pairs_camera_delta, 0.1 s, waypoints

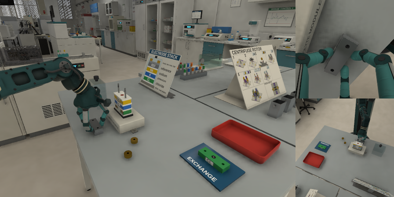R -216 105 660, -1 91 42, -85 22 -49, 37, tips 0 -35 153, 20 11 149, -20 11 149. Base. Camera 385, 0 -91 -41

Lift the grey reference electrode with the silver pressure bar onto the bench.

position x=-1 y=+3 z=+0 rotation rx=-0.9 ry=+0.1 rz=-0.2 grip=+2 thumb thumb_x=+0 thumb_y=+1 thumb_z=+0 index index_x=+2 index_y=+1 index_z=+1 middle middle_x=-2 middle_y=+1 middle_z=+1 | base forward=+0 left=+0 turn_left=+0.0
